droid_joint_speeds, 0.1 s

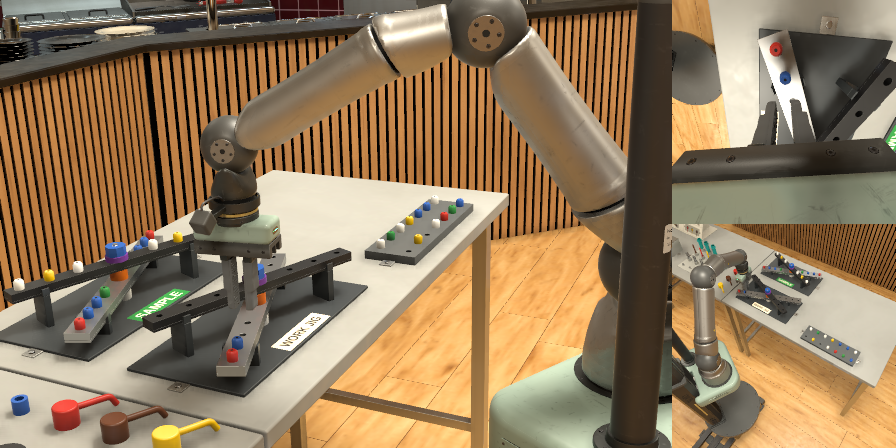R joints -53 28 -7 92 4 60 98, 400 405 906, 0 0 -100, 79 61 0, 15. Torso joints 408. Base. Camera -646 965 1422, 78 -54 -33, -58 -81 -4

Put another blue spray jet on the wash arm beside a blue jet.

[0.36, -0.16, -0.07, 0.26, 0.01, -0.10, -0.45, 0.73, 0.001, 0.000, 0.000, 0.00]
